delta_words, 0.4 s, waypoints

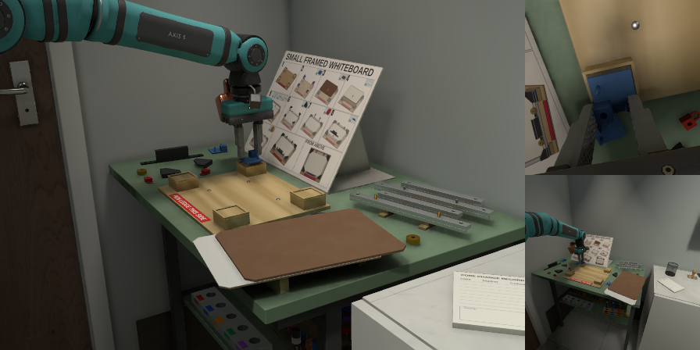R -49 401 1385, 0 100 0, -88 0 -47, 32. Base. Camera 1258, -1 32 95, 100 5 0

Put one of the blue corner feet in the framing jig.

R down 7 close 31 B500500500
